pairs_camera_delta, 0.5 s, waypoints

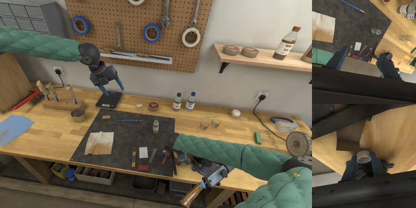R 191 339 897, 44 69 57, 5 -66 75, 30. L -209 -70 740, 28 62 74, 94 -32 -9, 74. Camera 850, 7 -75 -66

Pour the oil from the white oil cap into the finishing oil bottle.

R: position x=-26 y=-66 z=-18 rotation rx=+0.2 ry=-3.8 rz=-3.5 grip=-5 | L: position x=+6 y=+46 z=+40 rotation rx=+0.4 ry=+0.6 rz=-4.7 grip=-7
